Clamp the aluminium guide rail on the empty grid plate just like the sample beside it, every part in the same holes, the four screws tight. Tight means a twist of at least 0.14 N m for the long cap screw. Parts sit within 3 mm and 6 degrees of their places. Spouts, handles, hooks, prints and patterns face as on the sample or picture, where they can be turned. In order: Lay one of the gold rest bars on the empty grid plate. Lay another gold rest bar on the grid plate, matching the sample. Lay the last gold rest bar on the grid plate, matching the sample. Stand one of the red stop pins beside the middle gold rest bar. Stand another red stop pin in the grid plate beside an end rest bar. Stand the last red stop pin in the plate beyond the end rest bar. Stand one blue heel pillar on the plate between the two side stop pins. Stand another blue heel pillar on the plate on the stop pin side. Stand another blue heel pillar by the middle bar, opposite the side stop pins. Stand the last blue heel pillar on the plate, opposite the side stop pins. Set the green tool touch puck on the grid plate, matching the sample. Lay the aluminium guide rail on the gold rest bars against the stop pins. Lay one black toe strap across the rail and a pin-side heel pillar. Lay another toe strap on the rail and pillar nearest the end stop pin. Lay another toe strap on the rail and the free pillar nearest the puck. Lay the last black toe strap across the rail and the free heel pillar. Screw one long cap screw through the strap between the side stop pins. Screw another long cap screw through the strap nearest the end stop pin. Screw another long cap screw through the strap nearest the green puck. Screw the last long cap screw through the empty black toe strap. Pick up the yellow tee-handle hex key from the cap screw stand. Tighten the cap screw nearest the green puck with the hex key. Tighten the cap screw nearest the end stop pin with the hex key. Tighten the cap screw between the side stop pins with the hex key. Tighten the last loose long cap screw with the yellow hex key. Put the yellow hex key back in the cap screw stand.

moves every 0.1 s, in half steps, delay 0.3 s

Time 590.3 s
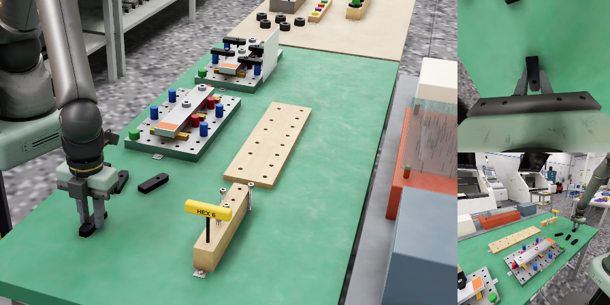C529 R440673489500600500595500468023e414544539

R549474597500548502500
R552478605500550500500
R551480607502552500500
R554480605502554500500
R554482603500554500500
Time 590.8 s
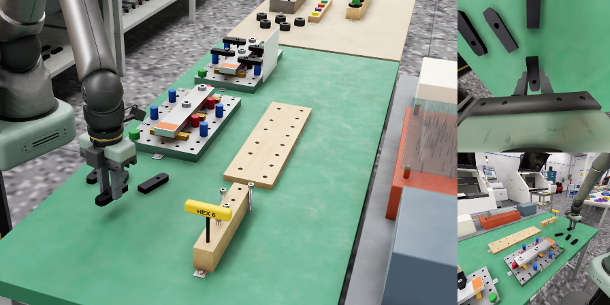C529 R450665509500600499579500438023e417536556

R552480605500552500500
R552480605500552500500
R554480605502552500500
R553482607502554500500
R554482605500554500500
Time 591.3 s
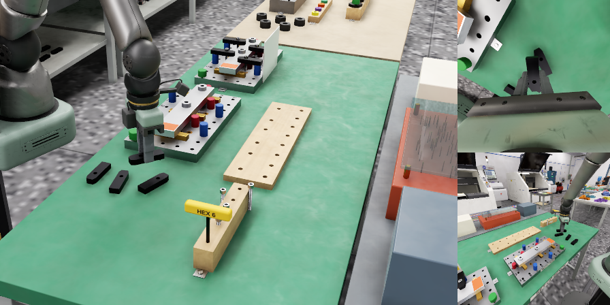C529 R464660538500600499539499408023e418532576

R554480605500552498500
R552482603500552498500
R550488599500550500500
R544498586502544500500
R526510552502526500500
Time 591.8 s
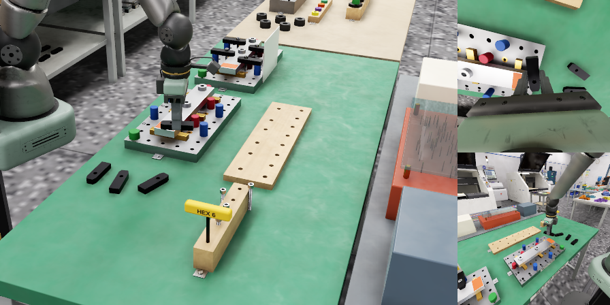C529 R479655568500600500489500401023e419532591

R508520515500510500500
R500518500
R498510498
R500504498
hold
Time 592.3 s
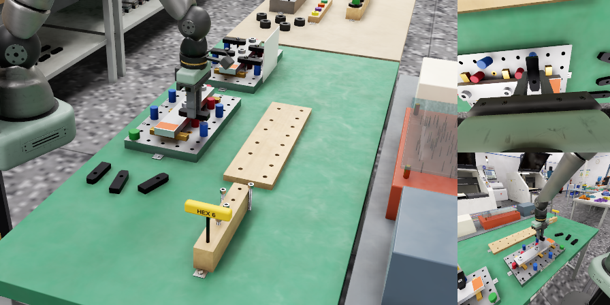C529 R485657580500600500468500405023e423535598

hold
hold
R500504500
R500510500
R500510500500498500500
R500506500
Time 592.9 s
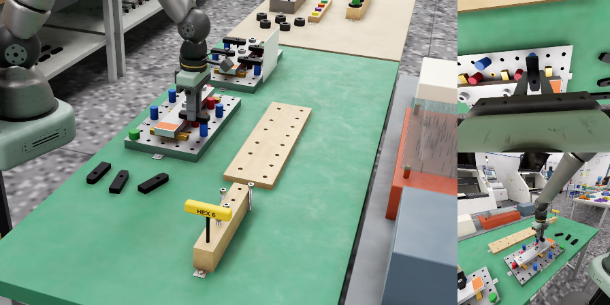C529 R485659580500600500468500405023e424535598

hold
hold
R500502500500500500514
hold
hold
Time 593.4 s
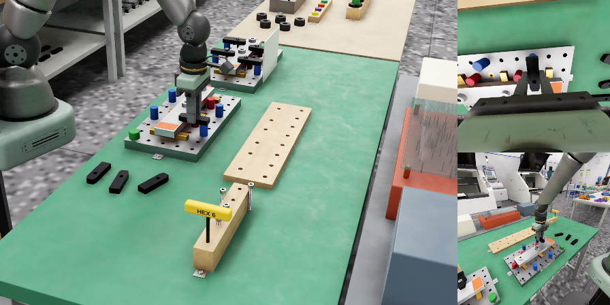C529 R485660580500600500469500405023e425536598

hold
R500490500
R500474500
R496466487500492500500
R486474464500476500500
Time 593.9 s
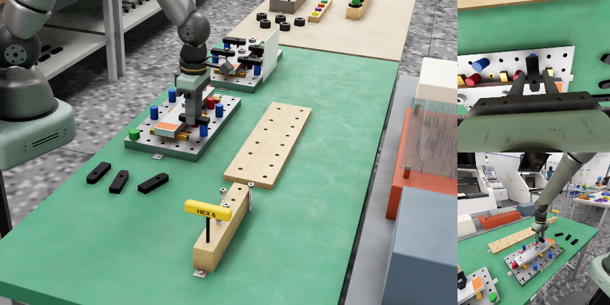C529 R485659580500600500469500405037e425536598

R476490437500458500500
R467508411500442500500
R462518397500432500508
R461520392500428500500
R459520392500428500500
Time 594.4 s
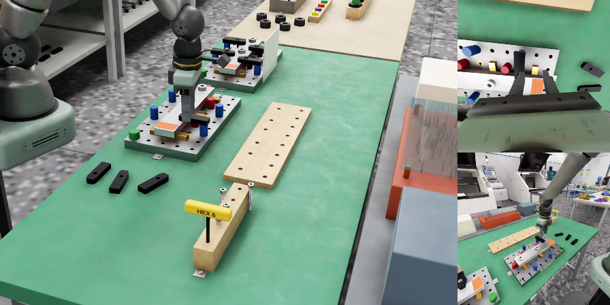C529 R480655566500600500498500400037e420533590

R459522390500426500500
R461524394500428500500
R463526405500436500500
R474528432498454500500
R490530469498478500500
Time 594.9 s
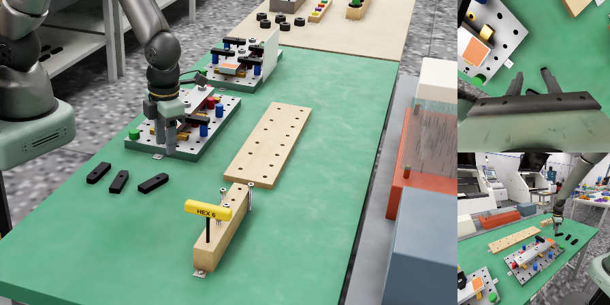C529 R469661536500600501563500422045e421534572

R499524494
R500516500
R500508502
hold
hold
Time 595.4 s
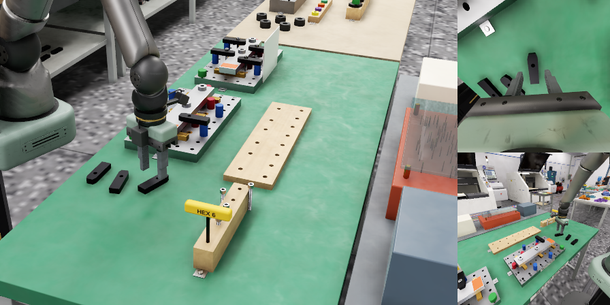C529 R466668527500600500578500437045e424538564

hold
R500512500
R500526500
R500530500
R500526502
R500514500
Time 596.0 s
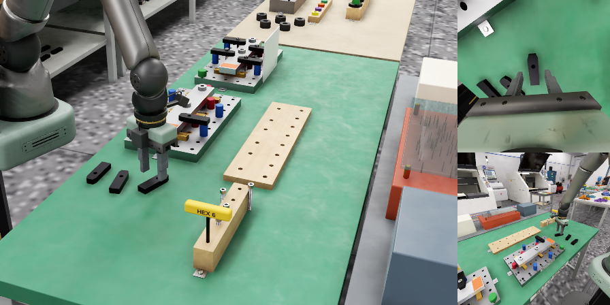C529 R466670527500600500578500437045e426539563

R500504500
hold
R500500500500500500460
R500500500500500500460
R500500500500500500464
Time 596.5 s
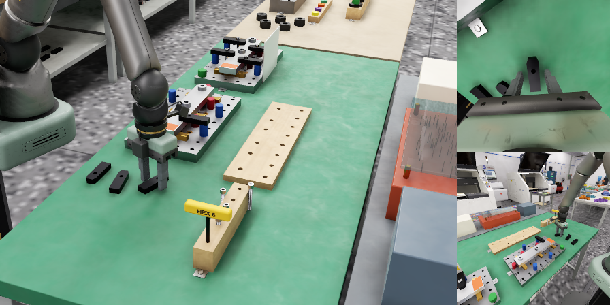C529 R466675528500600500578500437045e428541561

hold
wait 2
R500480500
R500458500
R500436500
R501426504
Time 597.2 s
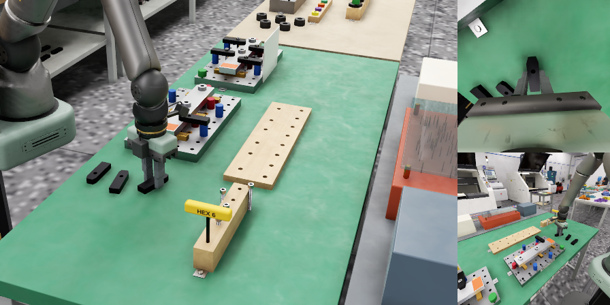C529 R466674528500600500578500437023e427540562

R501436524500508500500
R504456549500518500500
R506476579500528502500
R507488604500538502500
R510494616500542500500
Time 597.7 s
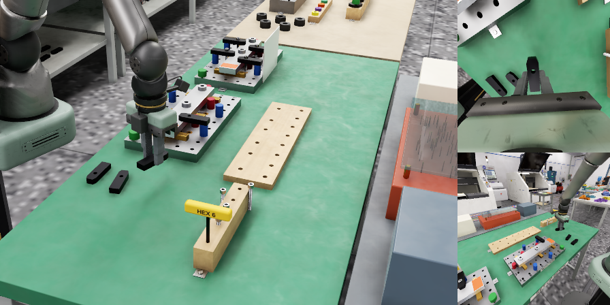C529 R466658531501600500575499433023e417532571

R509496620502542500500
R509494620502542500500
R510494618500544500500
R510494618500544500500
R509494620502544500500
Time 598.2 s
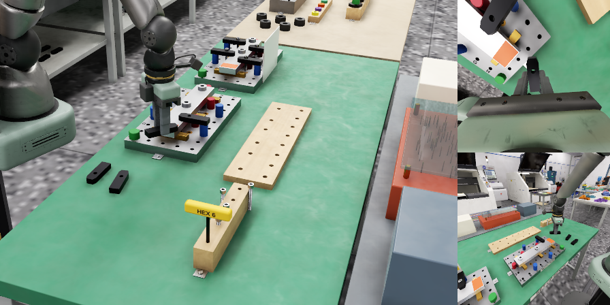C529 R468655561500600500546500411023e412529585

R507494620502544500500
R510494618500544500500
R510494618500542500500
R510496618500542498500
R508502612502542498500
